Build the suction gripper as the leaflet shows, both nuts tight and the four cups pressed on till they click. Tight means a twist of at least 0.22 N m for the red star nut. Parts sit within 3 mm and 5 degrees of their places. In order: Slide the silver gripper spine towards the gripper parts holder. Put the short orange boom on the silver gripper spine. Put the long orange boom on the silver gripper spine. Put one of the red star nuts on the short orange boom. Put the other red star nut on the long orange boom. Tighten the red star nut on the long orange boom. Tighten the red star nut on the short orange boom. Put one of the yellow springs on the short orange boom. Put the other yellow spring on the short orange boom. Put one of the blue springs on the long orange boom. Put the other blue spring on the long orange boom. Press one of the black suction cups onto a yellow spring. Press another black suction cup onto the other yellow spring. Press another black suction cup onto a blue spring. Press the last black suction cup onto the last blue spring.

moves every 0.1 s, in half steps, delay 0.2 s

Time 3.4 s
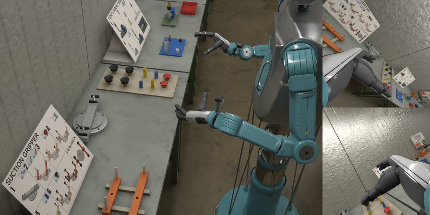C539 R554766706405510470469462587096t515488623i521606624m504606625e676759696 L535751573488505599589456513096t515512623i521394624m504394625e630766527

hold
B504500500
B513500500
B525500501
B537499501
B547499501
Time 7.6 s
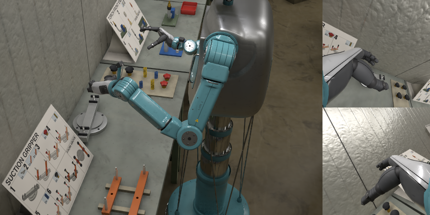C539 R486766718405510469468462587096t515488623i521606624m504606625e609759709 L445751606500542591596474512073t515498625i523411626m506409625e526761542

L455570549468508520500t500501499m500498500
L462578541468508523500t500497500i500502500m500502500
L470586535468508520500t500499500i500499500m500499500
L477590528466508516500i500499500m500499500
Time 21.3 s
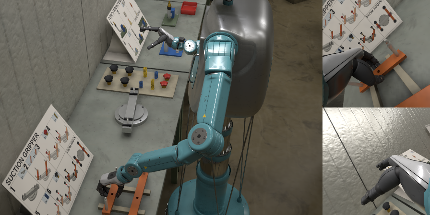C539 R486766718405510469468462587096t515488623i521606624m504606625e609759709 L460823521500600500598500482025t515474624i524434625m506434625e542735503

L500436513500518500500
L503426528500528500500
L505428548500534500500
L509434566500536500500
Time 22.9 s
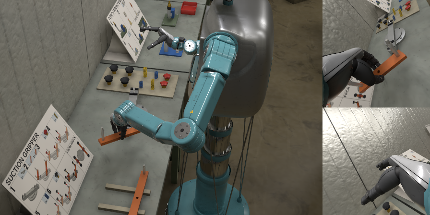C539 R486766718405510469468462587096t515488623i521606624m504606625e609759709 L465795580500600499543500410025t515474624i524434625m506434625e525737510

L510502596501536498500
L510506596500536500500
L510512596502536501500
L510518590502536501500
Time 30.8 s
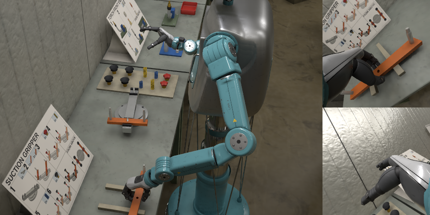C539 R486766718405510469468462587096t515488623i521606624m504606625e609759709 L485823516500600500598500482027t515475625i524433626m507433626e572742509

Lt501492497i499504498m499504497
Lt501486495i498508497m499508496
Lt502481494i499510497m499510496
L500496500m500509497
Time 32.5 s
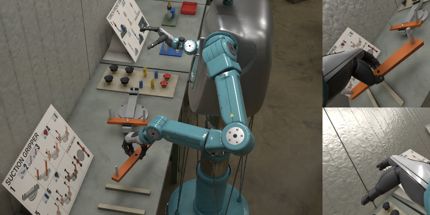C539 R486766718405510469468462587096t515488623i521606624m504606625e609759709 L482791549500600500584500446025t515474624i524434625m507434625e562732500

L494480606503524500500
L494482606501524498500
L493484607500526500500
L493488607502526501500
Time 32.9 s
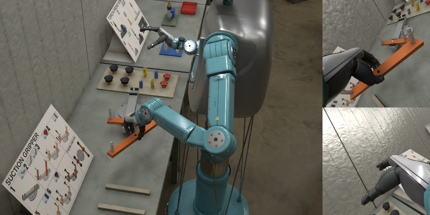C539 R486766718405510469468462587096t515488623i521606624m504606625e609759708 L480787574501600499572499430025t515474624i524434625m507434625e548741506

L493490607502526501500
L495490609503526500500e442550582
L495492609503526500500
L495496609500524500500
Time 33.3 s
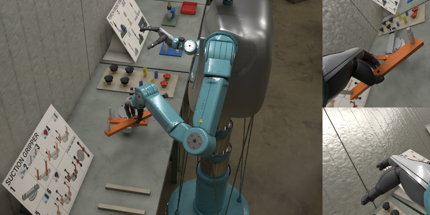C539 R486766718405510469468462587096t515488623i521606624m504606625e609759708 L479785597500600499557499418025t515474624i524434625m507434625e534753521

L493498607500524500500
L493498607502526501500
L494500606502526501500
L496504607502524501500t503482495m499510496
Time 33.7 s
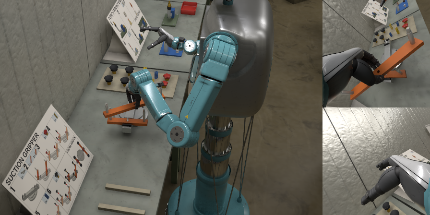C539 R486766718405510469468462587096t515488623i521606624m504606625e609759709 L477785620500600499541499409025t515474624i524434625m507434625e521758540

L496506607503524500500
L494510606501524498500
L493512605500524500500
L493518605502526501500
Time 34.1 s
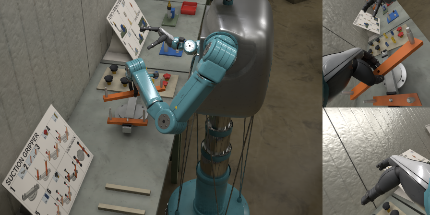C539 R486766718405510469468462587096t515488623i521606624m504606625e609759709 L476787640501600500525500403025t516474624i524434625m506434625e512757559

L494524603502526501500
L495534599502524501500
L497542590503524500500e482464583
L497550564503520500500e478462559
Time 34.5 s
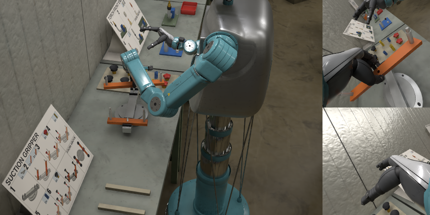C539 R486766718405510469468462587096t515488623i521606624m504606625e609759709 L474792662500600499507499400025t516474624i524434625m506434625e507752579

L497550536502514501500e483468537
L497532513502508501500t501482495m500509497e491484518
hold
hold
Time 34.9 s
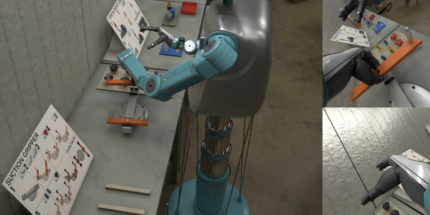C539 R486766718405510469468462587096t515488623i521606624m504606625e609759709 L473802674500600499493499400025t516474624i524434625m506434625e503745589

hold
L496512499e496494502
L494522501e494490508
L494522501e495490509
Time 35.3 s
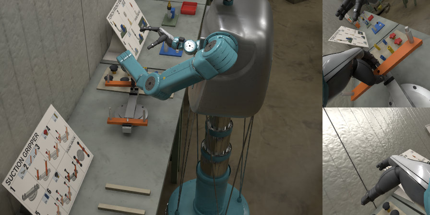C539 R486766718405510469468462587096t515488623i521606624m504606625e609759709 L473804674500600500492500400025t516474624i524434625m507434626e503745589

L497516500e496494505
Le496496502
hold
L500498500
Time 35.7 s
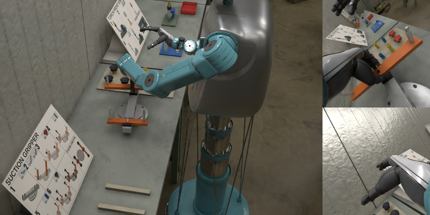C539 R486767718405510469468462587096t515488623i521606624m504606625e609759709 L472808674500600500492500400025t516474624i524434625m507434626e502744590

hold
hold
L500506500
L500512500
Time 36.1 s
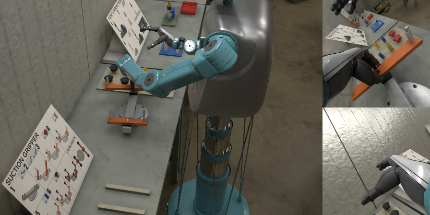C539 R486766718405510469468462587096t515488623i521606624m504606625e609759709 L472808674500600500492500400025t516474624i524434625m507434626e502744590

L500516500500502500500e498496506
L500514500t500482495i498509498e495494506
L500508500e497496503
hold
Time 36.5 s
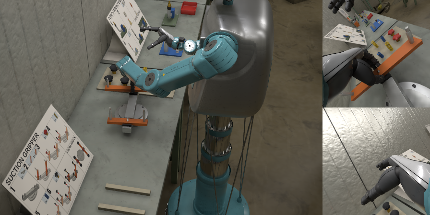C539 R486766718405510469468462587096t515488623i521606624m504606625e609759709 L472811674500600500492500400025t516474624i524434625m507434626e502743591

hold
hold
Lt500491498i499505499m500505498
Lt500499500i500499500m500501500
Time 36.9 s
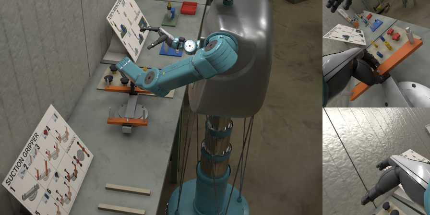C539 R486766718405510469468462587096t515488623i521606624m504606625e609759709 L472811674500600500492500400025t515474624i524434625m507434626e502743591

Lt500501500m500499500e494494498
Lt500501500i500498500m500498500
Lt500502500i500498500m500497500
L500500500t500502500i500497500m500497500
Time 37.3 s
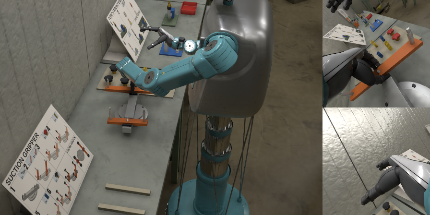C539 R486766718405510469468462587096t515488623i521606624m504606625e609759709 L472811674500600500492500400028t515476624i524433626m507434626e501742591

L500492500t500508500i500490500m500489500
L500486500t500510500i500485500m499484500
L500488500t500508500i500490500m500489500
Li500496500m500496500
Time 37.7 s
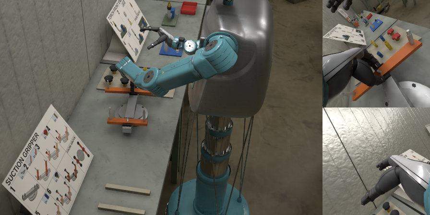C539 R486766718405510469468462587096t515488623i521606624m504606625e609759709 L472810674500600500492500400040t515481624i524426626m507426626e501742590

Lm500501500
Li500501500
hold
hold
Ri501500500m501500500
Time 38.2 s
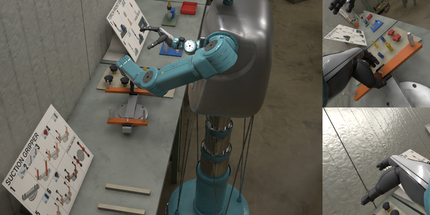C539 R486766718405510469468462587096t515488623i523605624m506606625e609759709 L472809674500600500492500400052t515487624i524420626m506419626e500742590

Ri502500500m502500500
Ri502500500
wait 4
L500474500505498504500e477486474
L500448497508498509500e465480451
L502432491514496514500e469486434
L503422487522494518500
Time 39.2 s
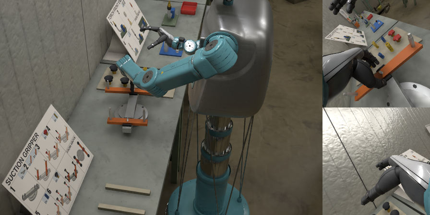C539 R486766718405510469468462587096t515488623i523606624m506606625e609759709 L472803674497600503493503400052t515487624i524420626m506419626e497740585

L502410478522494520500
L501406470522494520500
L497408459518492519500e499504425
L494414447513492516500e502502427
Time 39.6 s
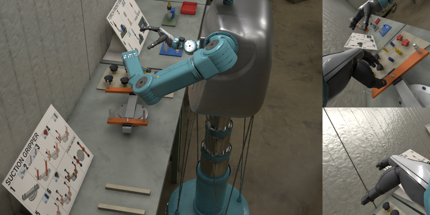C539 R486766718405510469468462587096t515488623i523606624m506606625e609759709 L472785670481597517496517402052t515487624i524420626m506419626e493739568

L490422436507492513500
L488430426502492510500
L486440419499492507500
L485450413496492505500
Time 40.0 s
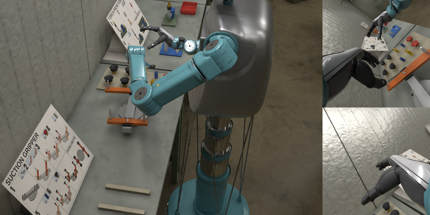C539 R486766718405510469468462587096t515488623i523606624m506606625e609759709 L470768657470593522500523403052t515487624i524420626m506419626e493737553

L483458409493492505500
L483466407492492504500
L483474404493492502500
L482478401494492501500
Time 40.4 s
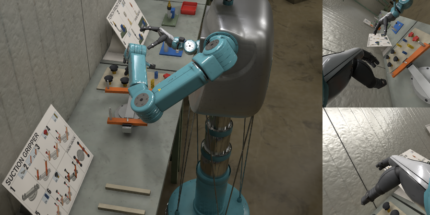C539 R486766718405510469468462587096t515488623i523606624m506606625e609759709 L467759640465592518504521402052t515487624i524420626m506419626e495731536

L481484400494492501500
L481488400493492499500
L481492400493492499500
L481496400496492499500
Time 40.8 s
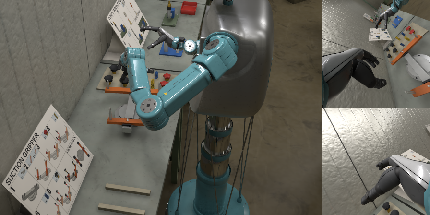C539 R486766718405510469468462587096t515488623i523606624m506606625e609759709 L463755616464592511511516402052t515487624i524420626m506419626e502723519

L481502400496492499500
L481506400497492500500
L481512400499492504500
L483520404499492507500
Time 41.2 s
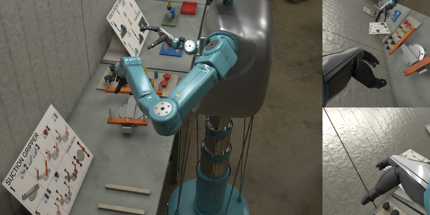C539 R486766718405510469468462587096t515488623i523606624m506606625e609759709 L459755594463593506516513402052t515487624i524420626m506419626e514715505

L488528426499494507500
L492532450501496506500
L494524475
hold
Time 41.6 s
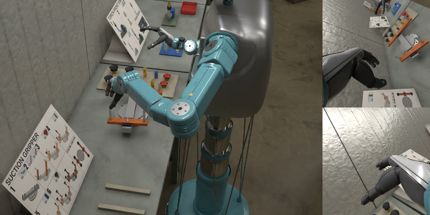C539 R487766718405510469468462587096t515488623i523606624m506606625e609759709 L457759579459591505519514403052t515487624i524420626m506419626e525709498

hold
hold
hold
hold
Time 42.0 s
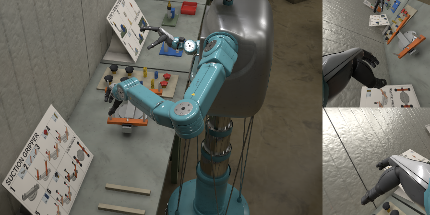C539 R486766718405510469468462587096t515488623i523606624m506606625e609759709 L456761577458591505520514403052t515487624i524420626m506419626e525709498

R497502497501498498500 L500500500
R493506492508494493500
R487514484513490487500
R482520475521484481500
R479528465527478476500
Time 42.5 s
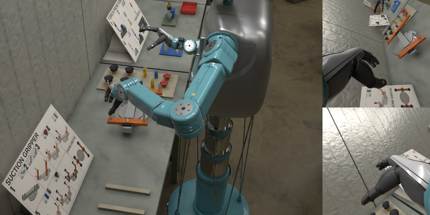C539 R485768716407516466463459583096t515488623i523606624m506606625e608759709 L456761577458591505520514403052t515487624i524420626m506419626e525709498

R479534460535472472500
R482542455542466467500
R490548451549460465500e482500519
R500550452553454466500e480500522
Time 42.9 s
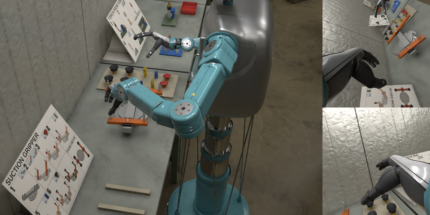C539 R481778706424548456435450557096t515488623i523606624m506606625e605760711 L456761577458591505520514403052t515487624i524420626m506419626e525709498

R512552456556448468500e478500524
R523550462558442470500e477498522
R535548469557438471500e477498522
R543544478555438473500e476498524
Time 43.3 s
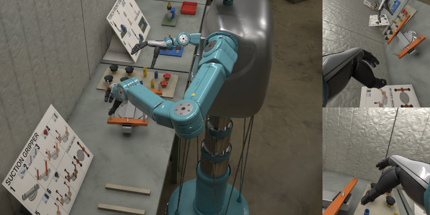C539 R486790697456580460412454505096t515488623i523606624m506606625e600760716 L456761577458591505520514403052t515487624i524420626m506419626e525709497

R550540489553436476500e477498522
R552532499548436479500e477496520
R553524507541440481500e479496519
R551518513534446484500e481496518
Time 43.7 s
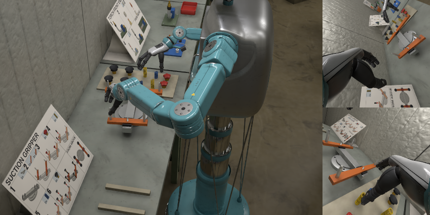C539 R498799696484597480416476451096t515488623i523606624m506606625e596759720 L456761577458591505520514403052t515487624i524420626m506419626e525709497

R544512515528452484500e483496515
R539508516523458488500e484496513
R531504512516468490500e490498510
R521502509511478493500e492500507
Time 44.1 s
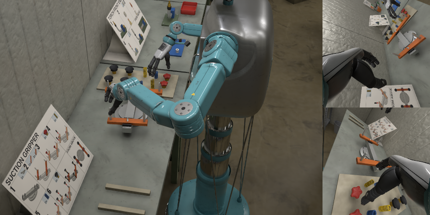C539 R506801700496600495435494425096t515488623i523606624m506606625e592758723 L456761577458591505520514403052t515487624i524420626m506419626e525708498

R511500506505488497500e495500503
hold
hold
R500518500t500501500i500497501m500499500
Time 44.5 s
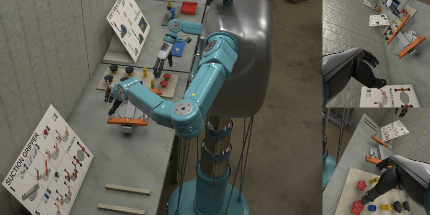C539 R509802701500600500443500418096t515488623i523606624m506606625e591758724 L456761577458591505520514403052t515487624i524420626m506419626e525709498

R500534500t500506501i500490501m500493500
R500542500500502497500t500511501i500486501m500488500
R500542500t500515501i501488500m500488500
R498544499t500513500i501489500m500488500
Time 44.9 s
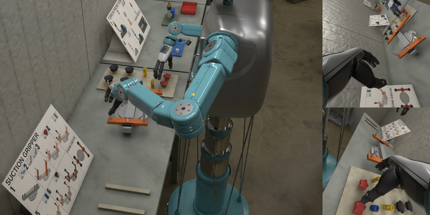C539 R510808701501600500442500418084t515496624i523593626m506597625e591759722 L456761577458591505520514403052t515487624i524420626m506419626e525709497

R500544500t500510500i500496500m500489500
R499540502i500496500m500495500
R500534500t500502500i499500500m501500500
R500528500t500506500i500497500m500499500
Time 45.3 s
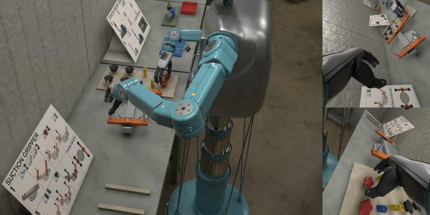C539 R509817702501600500442500418063t515508624i524586626m506586625e590761720 L456761577458591505520514403052t515487624i524420626m506419626e525709497

R500524500t500501500i500499500m500498500
R500514500t500504500i500498500m500497500
Rt500498500
hold
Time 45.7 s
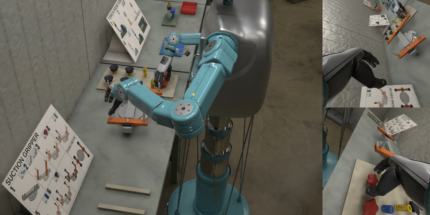C539 R509821701501600500442500418059t515511624i524585626m506585625e590761719 L456761577458591505520514403052t515487624i524420626m506419626e525709497

hold
Rt500506500i500495500m500494500
Rt500512500i500490500m500489500
Rt500512500i500488500m500488500
Rt500511500i500488500m500488500
Rt500499500i500499500m500499500
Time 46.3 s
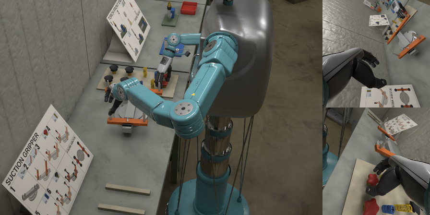C539 R509821701501600500442500418041t515519624i524575626m506575625e590761719 L456761577458591505520514403052t515487624i524420626m506419626e525709497

Rt501509498i500495499m500496498
Rt502524493i499489497m500489496
Rt503536486i498482494m499482493
R500488500500498503500t503534487i498482494
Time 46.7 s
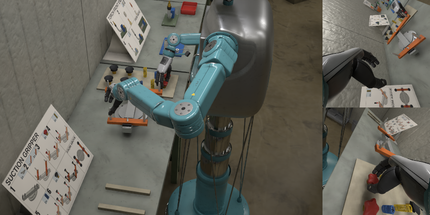C539 R509821701501600500442500418033t516523624i524571625m506571625e590761719 L456761577458591505520514403052t515487624i524420626m506419626e525709497

R501464498501498506500t503535487i497480494m499481493
R499440492503494513500e520492504
R494420482506490521500t503534487i497481494
R486412466506488528500t503532488i498483495m500484494
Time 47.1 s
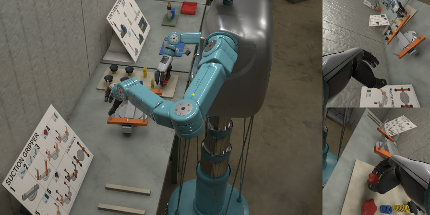C539 R509816701498600500443499418030t515525624i524569625m505570625e592760720 L456761577458591505520514403052t515487624i524420626m506419626e525709497

R477416448503486528500t503530489i498484495m501485494
R468428431501484524500t502528490i498485496m501486495
R460442419496484520500t502527491i498486496e466522478
R457456414494484513500m500487495e450528470
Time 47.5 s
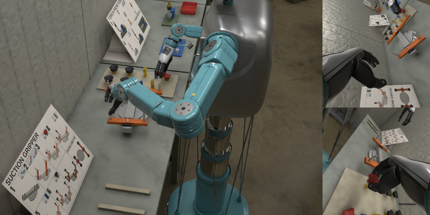C539 R504797690477597502454491412030t515524624i524569625m506569625e593760720 L456761577458591505520514403052t515487624i524420626m506419626e525709498

R455466410494484508500t502526492e434528467
R453472405495484503500i498487497e424524464
R451480404494484501500t502525492e419522460
R450486403496484499500m500487496e418516455
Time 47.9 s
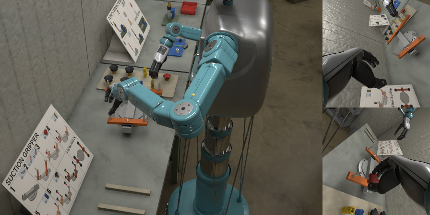C539 R496790674470595496464485408030t515524624i524569625m506570625e580766713 L456761577458591505520514403052t515487624i524420626m506419626e525709498

R450490403496486499500e421512449
R450494403497486497500e418504449
R451500401498484493500t501524493e407492469
R449504400502484488500e393474486
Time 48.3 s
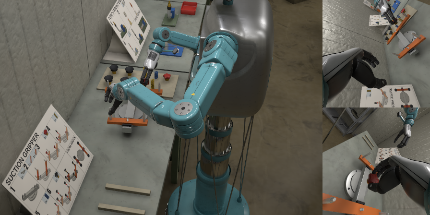C539 R485787652472595490474483405030t516524624i524569625m506570625e562768702 L456761577458591505520514403052t515487624i524420626m506419626e525709498

R448510402505484484500e382460487
R447520406508486481500e379450472
R449532407512486476500t502524493i498488497m500488496e390448439
R457540422512488476500e413452423
